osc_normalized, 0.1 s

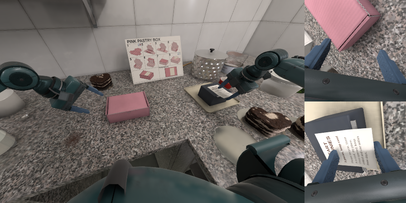R 423 -501 91, 37 2 -93, -93 -6 -37, 63. L 487 140 116, 30 -49 -82, -37 73 -57, 85. Base. Head -15 42. Camera 110 -22 411, 72 -19 -67, -26 -97 0

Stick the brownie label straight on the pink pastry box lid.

[0.015, -0.002, 0.024, 0.000, 0.000, 0.000, -0.13, 0.000, 0.000, 0.000, 0.000, 0.000, 0.000, -0.55, 0.000, 0.000, 0.000, 0.000, 0.000]
